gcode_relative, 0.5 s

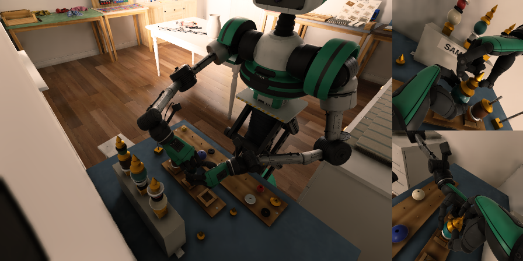R 495 15 135, -26 0 -96, -15 99 4, 20, tips 17 22 107, 17 71 108, 6 43 75, -10 40 66, -21 39 59. L 496 19 95, 31 -89 -33, -94 -33 1, 38, tips 15 -16 124, 23 -70 126, 6 -69 125, -10 -43 56, -22 -42 51. Base. Camera 797 381 702, -50 -56 -66, -75 66 1

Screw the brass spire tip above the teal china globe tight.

T1 G91 G1 X0.8 Y0.0 Z-3.2 A0.0 B0.0 C-0.5 S9.6
T1 M100 (thumb) 0.6 2.9 0.0
T1 M100 (index) 1.0 -7.4 0.0
T2 G91 G1 X0.0 Y0.0 Z0.0 A0.0 B0.0 C0.0 S23.4
